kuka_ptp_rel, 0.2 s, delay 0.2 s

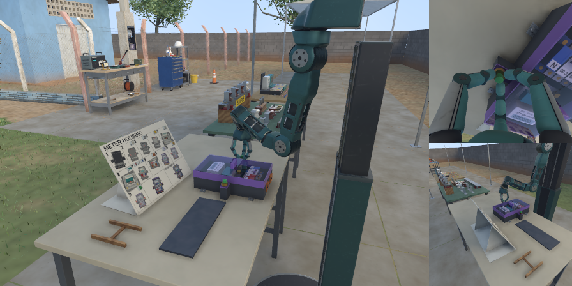R joints 25 3 112 -36 -94 -125, 360 -199 90, 0 0 -100, -1 100 0, 20, tips 0 -20 152, 15 9 151, -15 9 151. Torso joints 795. Base. Camera 7 1110 646, 34 -88 -34, -93 -36 0

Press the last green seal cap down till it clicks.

PTP_REL {A1 -0.01, A2 0.37, A3 1.16, A4 -0.09, A5 -1.24, A6 -0.90}
GRIP(25.1)
SET_thumb({thumb_x 0.0, thumb_y -1.2, thumb_z 1.0})
